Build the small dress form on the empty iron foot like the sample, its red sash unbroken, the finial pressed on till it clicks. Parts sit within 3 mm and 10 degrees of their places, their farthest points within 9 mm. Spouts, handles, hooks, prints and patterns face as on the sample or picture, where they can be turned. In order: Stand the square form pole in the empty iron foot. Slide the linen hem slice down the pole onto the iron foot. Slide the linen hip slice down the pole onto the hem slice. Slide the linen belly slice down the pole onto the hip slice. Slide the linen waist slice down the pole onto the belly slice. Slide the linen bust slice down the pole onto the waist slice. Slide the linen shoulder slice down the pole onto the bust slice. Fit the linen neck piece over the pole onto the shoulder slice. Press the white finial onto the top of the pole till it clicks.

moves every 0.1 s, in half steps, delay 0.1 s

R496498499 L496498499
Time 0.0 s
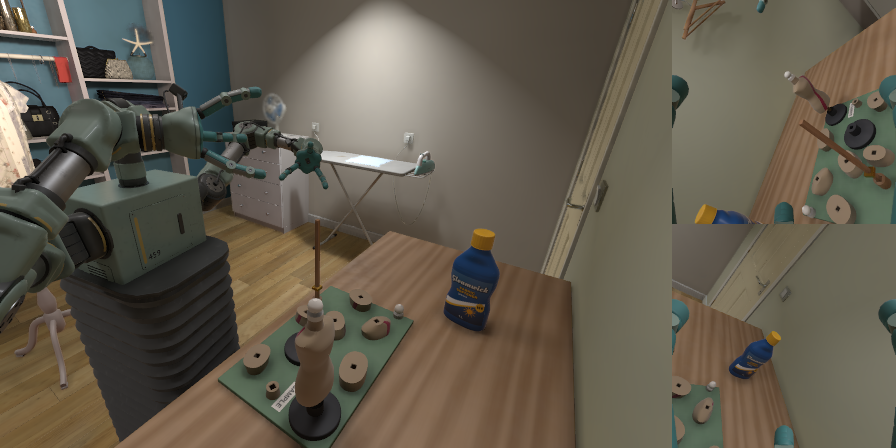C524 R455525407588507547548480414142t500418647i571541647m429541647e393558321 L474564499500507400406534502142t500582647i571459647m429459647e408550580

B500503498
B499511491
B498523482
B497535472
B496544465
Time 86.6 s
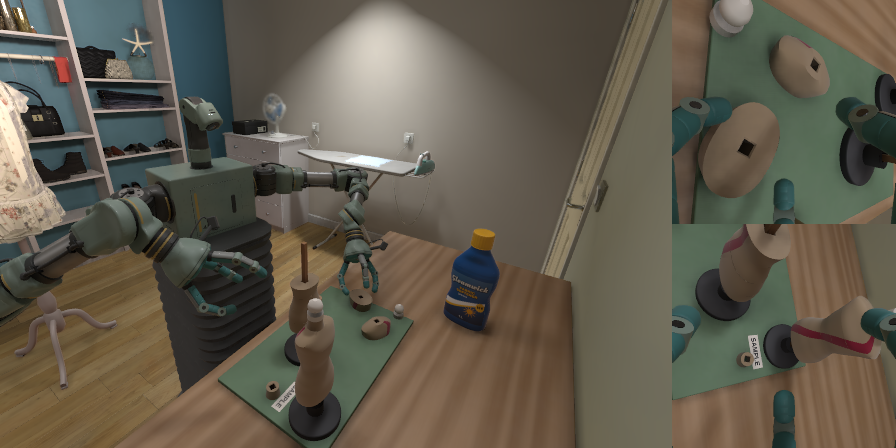C524 R449596382574566511533479408103t500426647i560535647m469518647e345591365 L519646452513569428512427433085t500551647i544475647m456475647e518591563

L499534503
L499516503
hold
hold
hold
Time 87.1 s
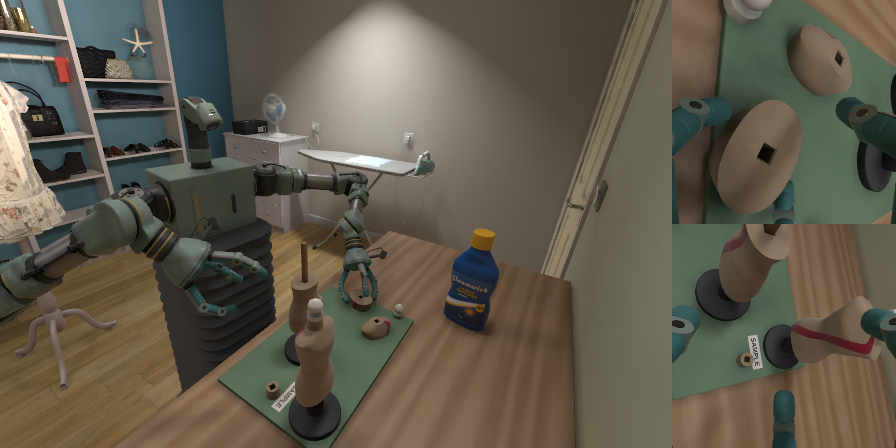C524 R449596382574566511533479408103t500426647i560535647m469518647e345591365 L520650452513568428512427433085t500551647i544475647m456475647e518593563

Li492505500m508505500
hold
hold
Lm507504500
Li495502499m508503500
Li492502499
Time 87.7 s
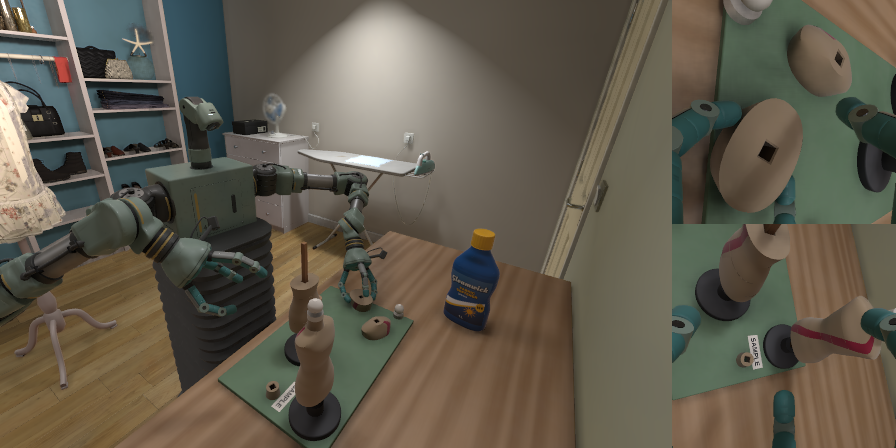C524 R450596382574566511533479408103t500426647i560535647m469518647e345591365 L520650452513568428512427433075t500551647i539479647m463480647e518593563

Li490502499
Li488501498m506502499
Li488500498
Li487500498
hold
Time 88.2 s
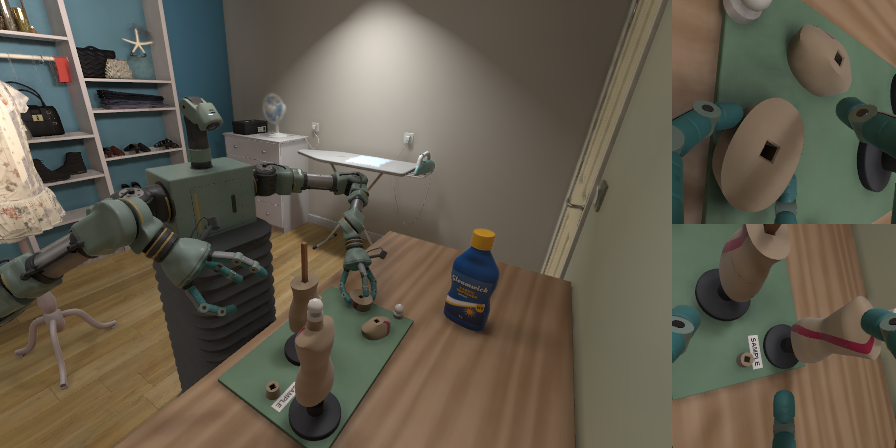C524 R450596382574566511533479408103t500426647i560535647m469518647e345591365 L520650452513568428512427433074t500551647i536478647m462481647e518593563

hold
L498480501
L497460499
L493430495500506500500e505458497
L482408489500512500500
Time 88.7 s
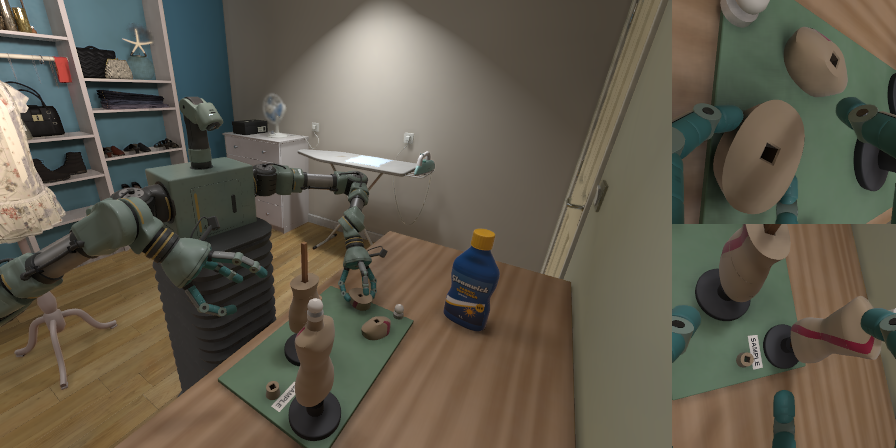C524 R450596382574566511533479408103t500426647i560535647m469518647e345591365 L520646452513568428512427433075t500551647i535478647m461481647e518590563

L468394477500524500500
L454390464500536500500
L444392456500544500500
L442392452499546498500
L442394452499546498500
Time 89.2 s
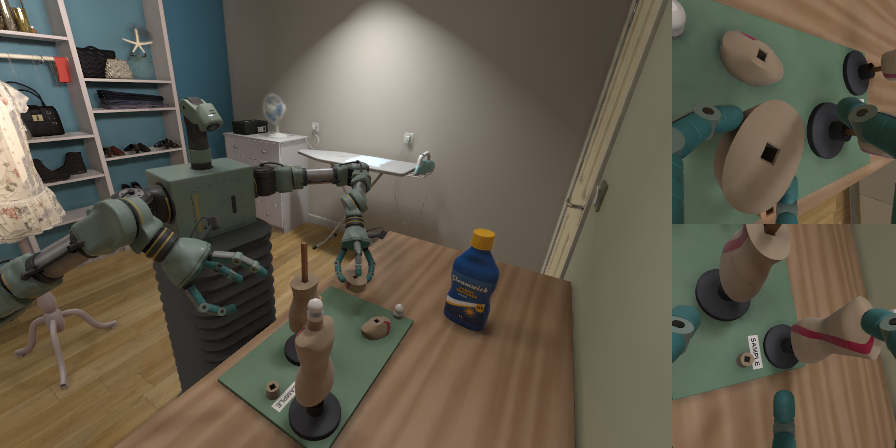C524 R450596382574566511533479408103t500426647i560535647m469518647e345591365 L510622444494568427494427432075t500551647i535478647m461481647e520578558

L441394453500548500500
L441394453500548500500
L441394453500548500500
L441394453500546500500
L441392453500546500500e497450414
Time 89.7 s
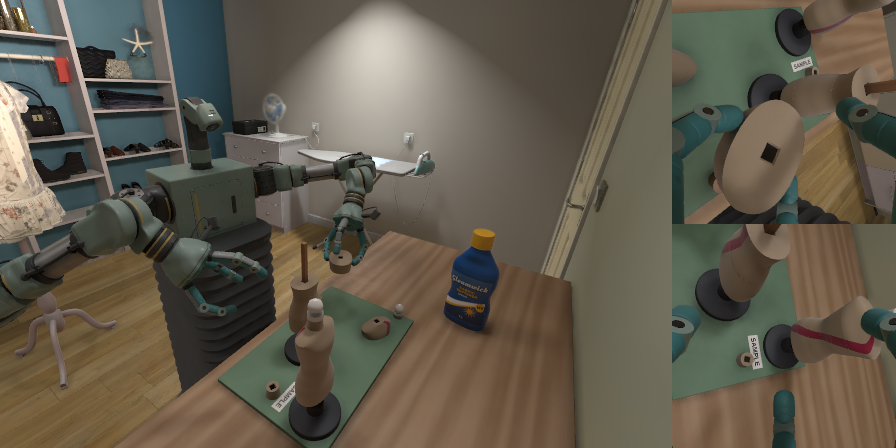C524 R450596382574566511533479408103t500426647i560535647m469518647e345591365 L499602435472569433473427437074t500551647i535478647m461481647e521569543

L441394453499546498500e491448408
L441392453497548499500e485448402
L441394453497548499500
L443396454498546501500
L453412462500538500500
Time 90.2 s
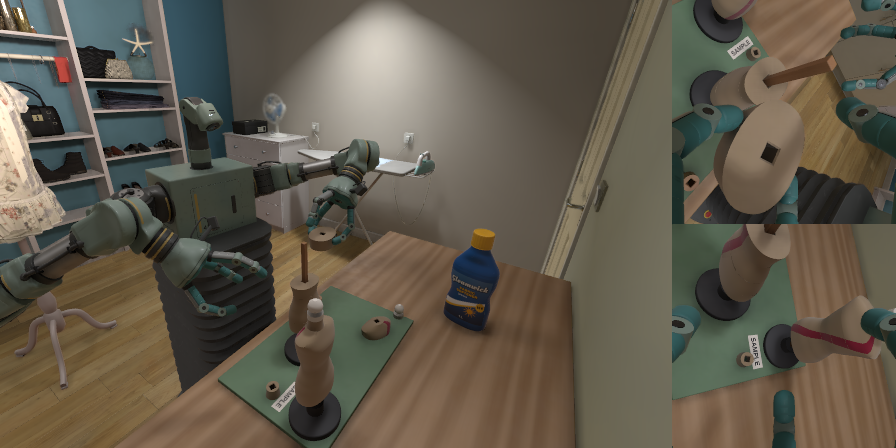C524 R449596382574566511533479408103t500426647i560535647m469518647e345591365 L484577424449569448451427452074t500551647i535478647m461481647e518557522

L463434473500528500500
L479462487500516500500
L489482497
L498494504
hold
